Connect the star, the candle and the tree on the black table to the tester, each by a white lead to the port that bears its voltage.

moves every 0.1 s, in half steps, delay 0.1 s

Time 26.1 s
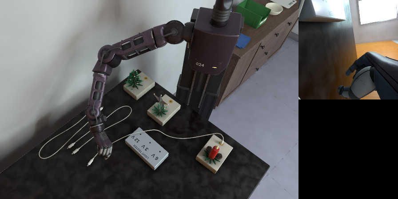C555 R446754344470576442582490444015t513520604i513559605m506536562r492534555l482533550e461690434

R452530500490498523500
R468526501492500517500
R486516503497500512500
R496504502
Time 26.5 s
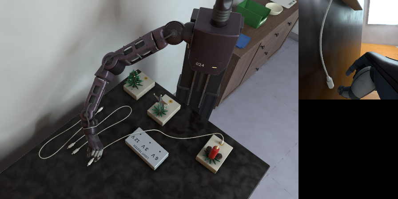C555 R436759344460567438584499445015t513520604i513559605m506536562r492534555l482533550e464696431

R502500500
hold
hold
hold
hold
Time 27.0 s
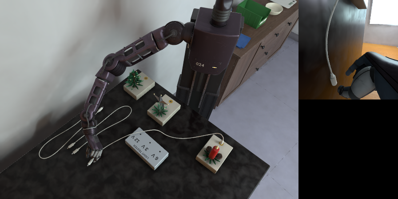C555 R436760344459567438584500445015t513520604i513559605m506536562r492534555l482533550e464696431

R504496500
hold
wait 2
R500516500500498500500
R496532500500496500500
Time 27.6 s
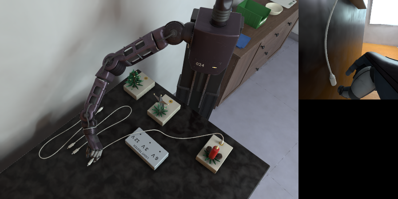C555 R436760344459567438584500445015t513520604i513559605m506536562r492534555l482533550e464697430

R498538500500496500500
R500532500
R502518500500498500500
hold
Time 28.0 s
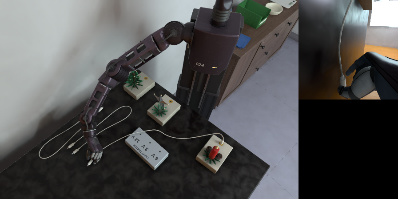C555 R435767343461567436585500447015t512520604i513559605m506536562r492534555l482533550e469701424

Ri500499500
Rt501506499i501493499m500500499r500500499l500500499
Rt502511498i502488497m500500497r500500497l501500498
Rt502513497i502487496
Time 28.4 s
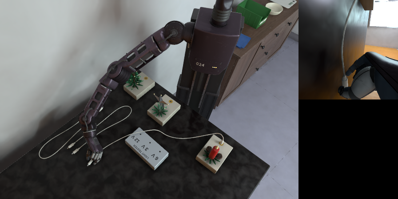C555 R435767343461567436585500448009t512525603i513555604m506536561r492534554l482533549e469701424

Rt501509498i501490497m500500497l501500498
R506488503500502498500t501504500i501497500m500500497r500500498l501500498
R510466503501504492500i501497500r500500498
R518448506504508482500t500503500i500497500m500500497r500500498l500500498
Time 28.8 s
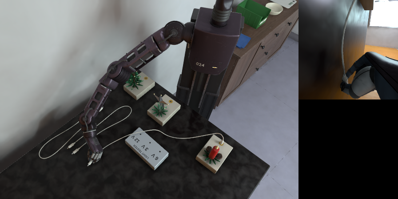C555 R436765343462568437584498447002t513529603i514550604m506536557r492534552l483533547e467700427

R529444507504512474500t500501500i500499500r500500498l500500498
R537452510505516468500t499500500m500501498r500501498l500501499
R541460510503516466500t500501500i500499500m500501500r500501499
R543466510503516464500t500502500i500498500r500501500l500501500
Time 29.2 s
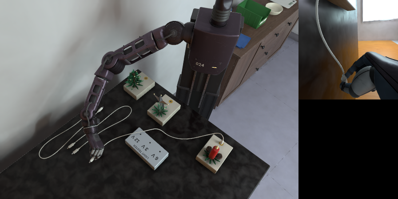C555 R441756345469575442578486439003t513528603i514551604m506537555r492534550l482534545e461692435

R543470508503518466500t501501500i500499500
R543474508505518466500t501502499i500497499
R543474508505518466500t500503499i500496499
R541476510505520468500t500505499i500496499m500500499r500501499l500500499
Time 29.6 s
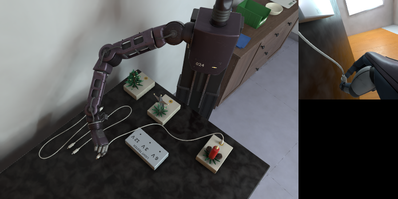C555 R451750347483584448562469428003t513528603i513550604m506537555r492535550l482534545e459687441

R543478510505520468500t500503499i500497499
R545480510505520468500t501504499i501496499
R543482510505520468500t501505498i501495498m500500499r499501499
R545482510507522469500t501506498i501494498r499501498l500501499
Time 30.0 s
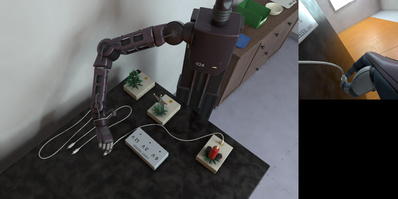C555 R460746349495588453543459419002t513529603i514550604m506537554r492536549l482534544e458684445

R543482510507522469500t501507498m500500499
R543484510507522469500i501494498
R543486510507520469500t500507498m500500499
R543486512507520471500
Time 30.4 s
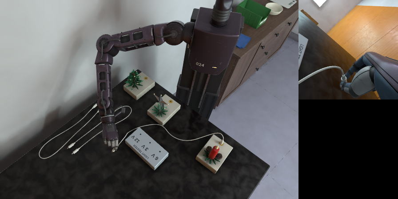C555 R468744351506590457523457413002t513529603i514549604m506537554r491536547l482535543e457681448

R543486512509522471500
R545486512511522471500
R545486512511522469500
R545490514511520469500
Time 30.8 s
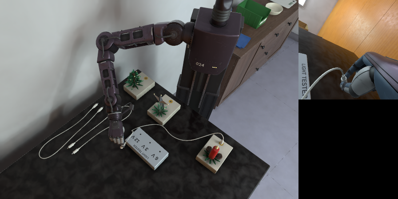C555 R478740354520590461497461408002t512529603i514549604m506537553r491536547l482535543e457679450

R543492516511520469500
R543492516511520471500t501505499i500495499
R543492516511520471500t501506498i501494498
R544494518513520469500t501507498i501493498
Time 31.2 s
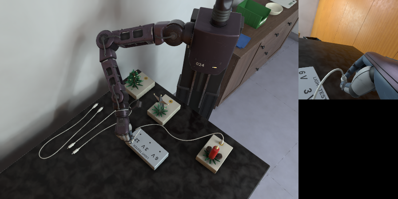C555 R486739358534587464477471407002t513529603i513550604m506537553r491536547l482535543e457680452

R542498520513518469500t501506498i501494498
R542500520513518469500t501505499i501495499
R540504520513516469500t501502500i500498500m499500501
R537508517513516471500t501501500i500499500m499500502r500499502l501499501
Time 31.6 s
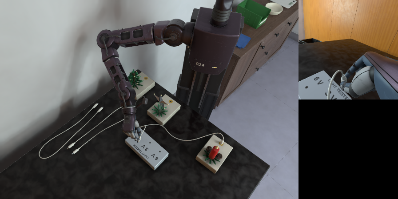C555 R495739362548581466460486409002t513529604i514550605m506537553r491536547l482535543e457680453

R531512517512512475500m500500503l501499502
R525516512510510481500t500503499i500496499r500499502
R519524510507508485500
R512522505m500500501r500500501l500500501
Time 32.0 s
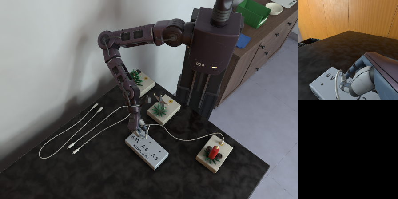C555 R500741364556576467452498412003t513529604i513550605m506537556r491535549l482534545e458683454

R506512503502502496500
hold
hold
hold
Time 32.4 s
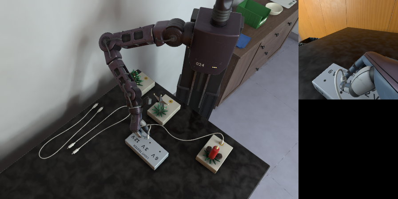C555 R501744365558575468451501413003t513528604i513550605m506537556r491535550l482534546e459684454

hold
hold
R502500498
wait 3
R508514497494500499500
R517526494490500497500
R517532494490500497500e516538501
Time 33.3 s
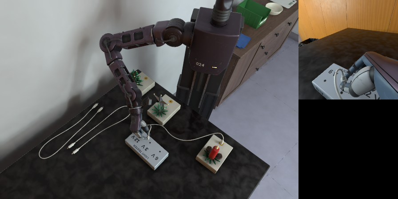C555 R502746364559573465451498413003t513528604i513550605m506537556r491535550l482534546e460688455

R513528495494500497500e512530501
R506520497e508520501
R504512498e506512503
R500508498e504506500
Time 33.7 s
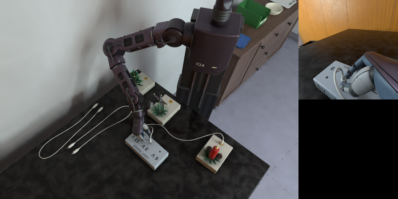C555 R503750363560571463451496413003t513528604i513550605m506537556r491535550l482534546e462693455

R502508500e502504500
hold
hold
hold
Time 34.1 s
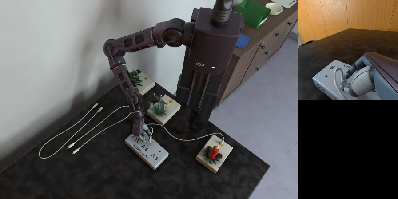C555 R503751364560571463451496413002t513529604i513550605m506537556r491535550l482534546e462693455

R502502498t500505499i501495498
R502504498t500507498i501492497m500500499r500500499l500500499
R502506498t500508498m500500498r500500498l500501498
R502510498t500510497i501491497
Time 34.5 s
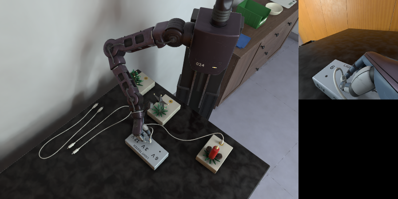C555 R503752364560571463451496413002t513529604i513549604m506537555r491535549l481534545e462694454

R504512498t500512496i502489496m500500498r500501498
R504514500t500514495i502487495l500500499
R504510500t501510496m500501499
R502508500t502510496i502491496
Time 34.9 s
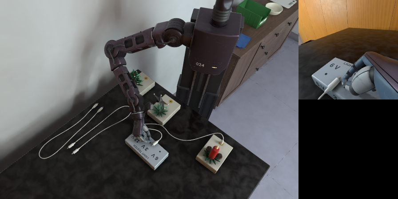C555 R504754364560572463451496413000t512535602i514543603m506538553r491536548l481535543e463696455

R504508500t500498503i499503503m499499509r500498508l501498507
R504508500
Rt500500502i499501502
Rt500503500i500496500
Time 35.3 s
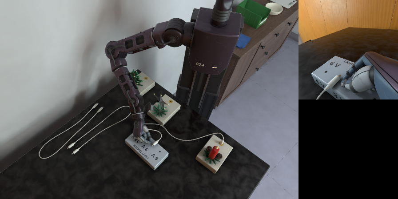C555 R504756364560571463451496413000t512534605i514546606m505536562r491534555l482533550e464697455

Rt501510497i501490497m500500499r500500499l500500499
Rt502517493i503482492m500500497r500500497l500500498
Rt502515494i503485494l501500498
R502494498502498502500t502511496i502490496
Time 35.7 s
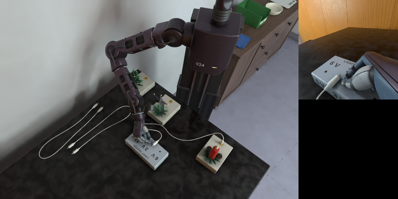C555 R504756364560572464451496413000t511536604i514543605m505536560r491534553l482533548e464697455

R504480496503496508500t501501499i500499499m501500500r500500501
R505470492507492515500t501489500i499510500m500500502r500500502l500500501
R507470493510488523500t501483500i499516500m500500503
R507476493510482527500i499515500r500500502l500500502
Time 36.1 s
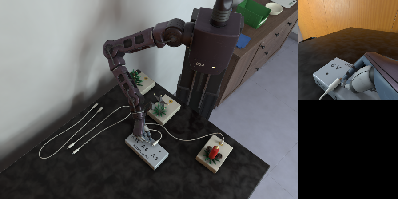C555 R504751363554578469456496410003t512528604i513551605m505536561r492534554l482533549e461691451

R509482493509480529500
R509486493507478531500i499503500
R509490493505476531500t500499500
R509494493503474528500
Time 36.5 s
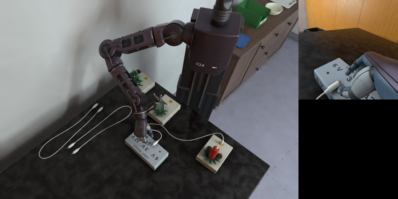C555 R505749362538591482473492404017t513519604i513560605m505536562r492534556l482533550e459687445

R509494493502474526500
R509494495500472526500
R509494495500472526500t500501500
R509496495498470524500
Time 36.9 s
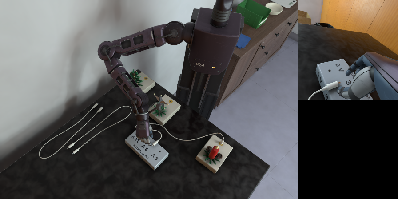C555 R506748361526596488491490401017t513519604i513560605m505536562r492534556l482533550e458686441

R507496495498468522500
R507496495498468520500
R507496495498468518500
R507496495498466518500
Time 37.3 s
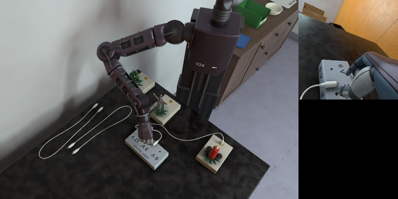C555 R506747360513599491518489402016t513520604i513560605m505536562r492534556l482533550e458684437

R504496496498466518500
R504496496500466516500
R506498497501466514500
R507498495501464514500e499478472
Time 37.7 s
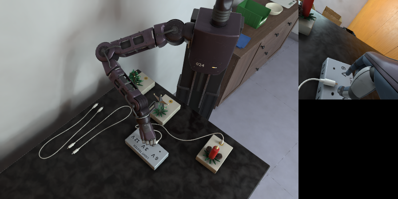C555 R507747359504600493542492410016t513520604i513560605m505536562r492534556l482533550e458682434

R506500497503466512500
R506500497503468512500
R506504499503470510500
R508506501503474508500
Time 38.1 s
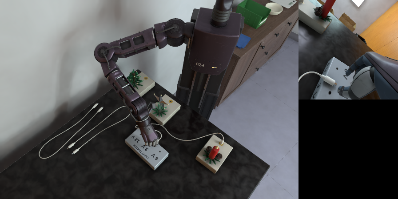C555 R507747359498600495560497420016t513520604i513560605m505536562r492534556l482533550e458678428

R510510503501480506500
R512514505502486504500
R508510505
hold
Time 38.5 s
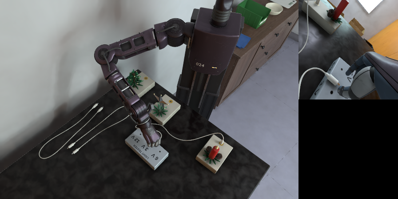C555 R508749359496600496568500426016t513520604i513560605m505536562r492534556l482533550e458678426

hold
hold
R513514509
R523528516
R523534516
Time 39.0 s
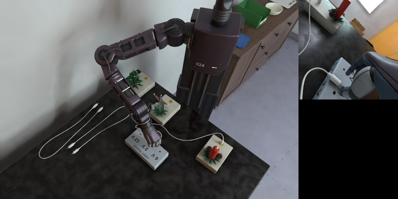C555 R510752361496600496568500426016t513520604i513560605m505536562r492534556l482533550e459680426

R515530509
R508518505
R504506502
hold
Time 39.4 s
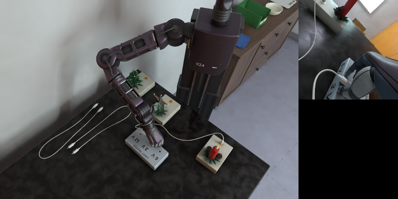C555 R512756362496600496568500426016t513520604i512560605m505536562r492534556l482533550e459683426

hold
Rt500504500i500495500
hold
R502502500t500504500
Rt500504500i501493499
Ri501493499
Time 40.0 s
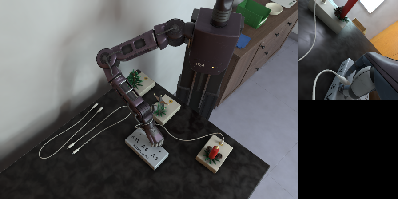C555 R512756362496600496568500426011t513524604i512558606m505536562r492534556l482533550e459683426

Rt500503500
Rt500504500i501494500
Ri501494500
Rt500504500i501494500
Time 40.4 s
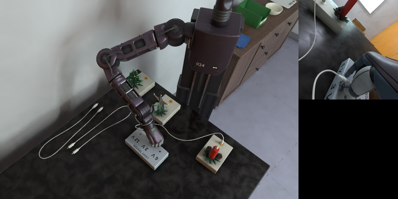C555 R512756362496600495568499426005t513528604i513554606m505536562r492534556l482533550e459683426

Rt500504500i501492499
Rt500504500i501491499
Rt499500500i501492499
Rt500504498i501490497m500500499r500500499l500500499
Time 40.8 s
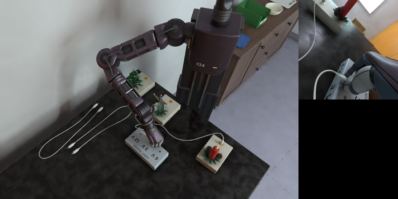C555 R512756362496600495568499426002t513530605i513553607m505536562r492534556l482533550e459683426

Rt501509497i502486495m500500497r500500497l500500498
R500498500502496502500t501511496i502486495
R498486498500488502500t501512496m500500497l501500498
R497478494500478500500m500500497r500500498l501501498
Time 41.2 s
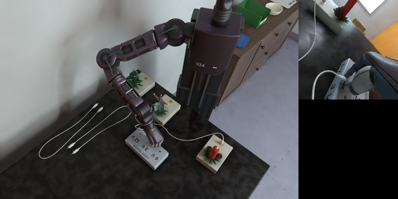C555 R512756362495600496569500428000t513530604i513550606m505537560r492534553l482533548e459681425

R497482492500468500500t501511496r500500498
R497488490502464500500m500500497r500500498l500500498
R495494487500462502500
R495498489500462500500m500500497r500500498l500500498
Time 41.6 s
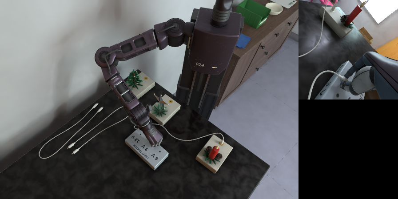C555 R510752360496600495583500444000t513530604i513550606m505537556r492534551l482533546e459677421

R495500489500462500500
R495502491500464500500e508504479
R497506492500468500500t502511497i502488496m500501498r500501498l500501499
R499510494500474500500
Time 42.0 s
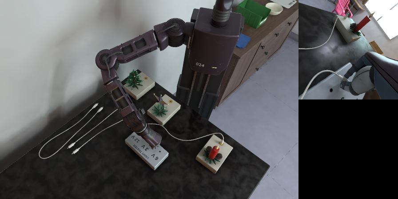C555 R509753358498600494595500469001t513530604i513550606m505537554r492534549l482534544e461678417

R500518496500480500500
R500516498500486500500
R500510500t501512496r500501499l500501499
R502502500
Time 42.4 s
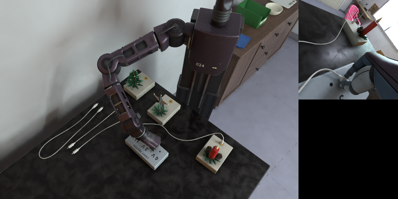C555 R508756357499600494598500480001t513530605i513550606m505538553r492535548l482535543e462681415

hold
hold
R502502502490500503500t500509497i501491497
R502502504477500506500t500508498i501492498
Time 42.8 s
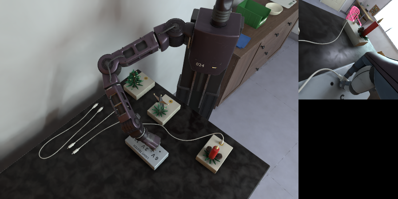C555 R508756357498600492598500480001t513530605i513550606m505538553r492536547l482535543e462681415

R501504506469500507500t500507498i501493498m500500501r500500501l500499501
R501506506465500507500t500506498i501494498m500499502r500500502
R501508506463500509500m500499503l501499502
R502508504463500509500t500506498m500499503r500499502l501499502
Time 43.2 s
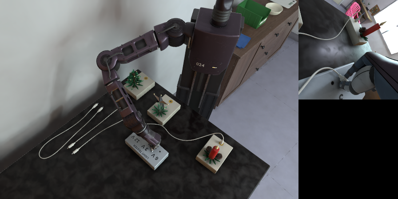C555 R508756358494596472598500479002t513530605i513550606m505537554r492536548l481534544e460680422

R502510504463500509500t500504499i501495499m500500503r500499502l501499502
R504510504461500508500r500499502l500500502
R504512504461500506500m500500502
R504512502463500507500r500500501l500500501
